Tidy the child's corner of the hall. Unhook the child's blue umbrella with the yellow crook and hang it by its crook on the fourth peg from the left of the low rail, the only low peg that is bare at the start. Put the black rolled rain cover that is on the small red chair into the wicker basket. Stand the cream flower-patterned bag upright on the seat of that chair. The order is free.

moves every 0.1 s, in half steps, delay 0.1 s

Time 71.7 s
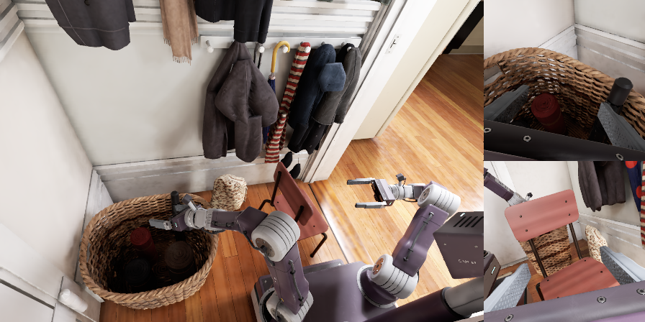C549 R644719403401517499500504600110e682666362 L453730370428560535561531573110e537647313

L505500510499506502500
L513496525498514503500
L520486540499522506500
L527478552497530508500
L534476559496534510500
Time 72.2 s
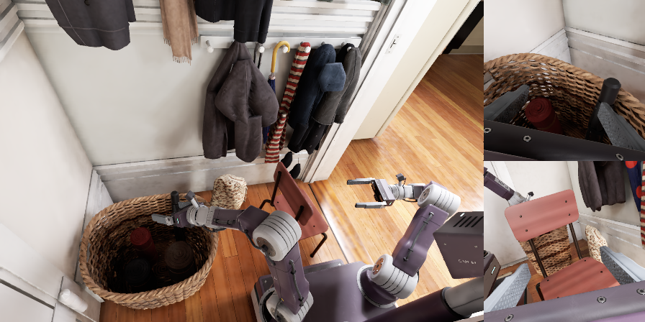C549 R644719403401517499500504600110e682666362 L455728375429558540566534567110e538647313

L539476562496536510500
L542480561495538508500
L544482558493538507500
L544488551490536508500
L541492547488534511500
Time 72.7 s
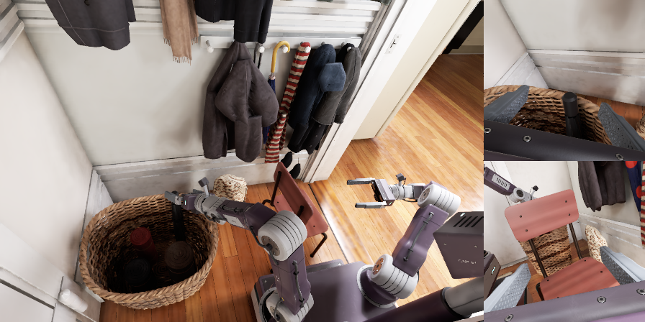C549 R644719403401517499500504600110e682666362 L466721392441556558581543541110e541646313

L536498541485532512500
L532502536484530514500
L527508533482528517500
L526514530481528519500
L525522528479528518500
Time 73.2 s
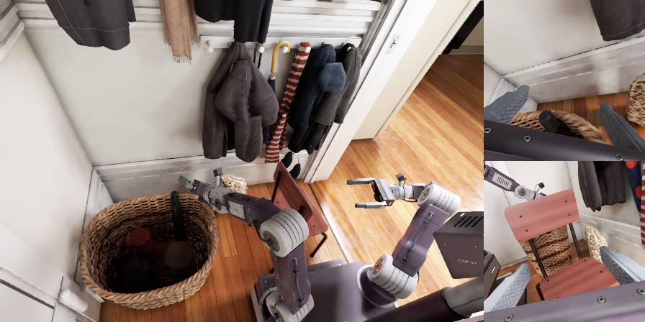C549 R644719403401517499500504600110e682666362 L477721404451558565581557510110e542646316

L523528524479526518500
L524534522481526519500
L524536522481526519500
L525538520479526518500
L527540521479526518500
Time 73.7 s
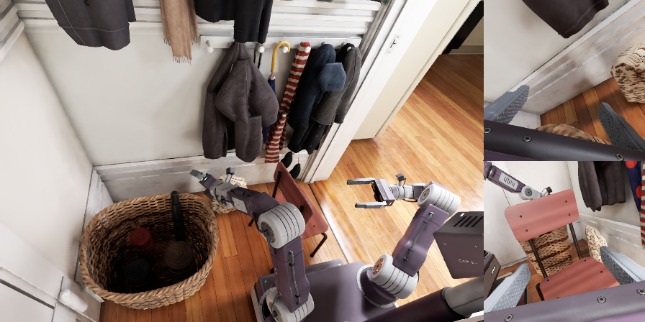C549 R644719403401517499500504600110e682666362 L485728412457562565569569479110e541649322

L528542520479526518500
L529546518479526518500
L529546518479526518500
L531546519481528516500
L535544519479528515500
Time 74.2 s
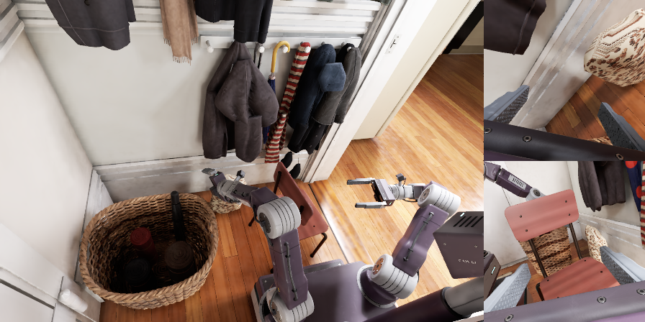C549 R644719403402517499500504600110e682666361 L493739419462568563549573451110e541653330

Re506514509 L537544521480528513500e504524538
L539542524480530513500
L549546528480534513500
Re505512508 L551538527480532513500e512528541
L550542526480530513500
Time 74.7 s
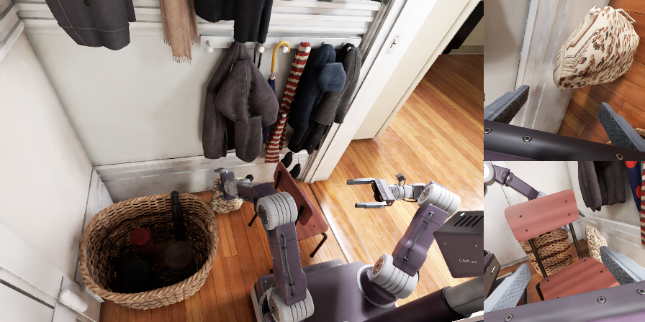C549 R644719403401517499500504600110e682665362 L503749426468574559523567429110e542658338

L553540528479532518500
L547524534485528521500
L529518530490518520500
L518508523496512514500
L510502514497506508500
